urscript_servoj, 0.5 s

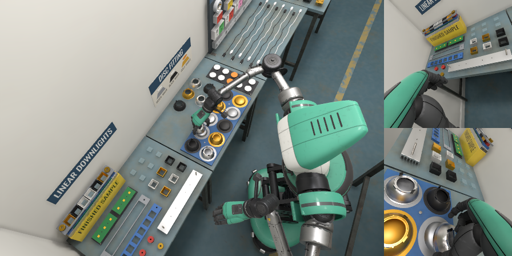R joints 128 77 -115 113 94 -49 0, 537 -263 50, 0 0 -100, 82 58 0, 49, tips 15 3 124, 15 91 125, 7 43 74, -10 41 66, -22 39 60. L joints 107 73 -50 135 87 -101 59, 413 220 237, 0 0 -100, -100 0 0, 96, tips 15 12 123, 21 -106 124, 4 -106 125, -13 -107 122, -28 -104 102. Torso joints 140. Base. Camera 488 451 1318, 7 -49 -87, -100 -2 -7
servoj([2.2366, 1.3392, -2.0048, 1.9745, 1.6337, -0.8513, -0.0037]) # right
rq_move(126) # right
set_thumb([0.015, 0.003, 0.124]) # right
set_index([0.015, 0.091, 0.125]) # right
set_middle([0.007, 0.043, 0.074]) # right
set_ring([-0.010, 0.041, 0.066]) # right
set_little([-0.022, 0.039, 0.060]) # right
servoj([1.8657, 1.2763, -0.8652, 2.3635, 1.5272, -1.7660, 1.0217]) # left
rq_move(0) # left
set_thumb([0.015, 0.012, 0.123]) # left
set_index([0.021, -0.106, 0.124]) # left
set_middle([0.004, -0.106, 0.125]) # left
set_ring([-0.013, -0.107, 0.122]) # left
set_little([-0.028, -0.104, 0.102]) # left
set_torso([0.140])
set_base([0.000, 0.000, 0.0000])

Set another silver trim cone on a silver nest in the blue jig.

servoj([2.2890, 1.3336, -1.9648, 2.0035, 1.4778, -0.9542, 0.3453]) # right
set_index([0.015, 0.090, 0.125]) # right
set_little([-0.021, 0.039, 0.059]) # right
servoj([1.8653, 1.2751, -0.8659, 2.3626, 1.5260, -1.7661, 1.0216]) # left
set_base([0.000, 0.000, -0.0001])
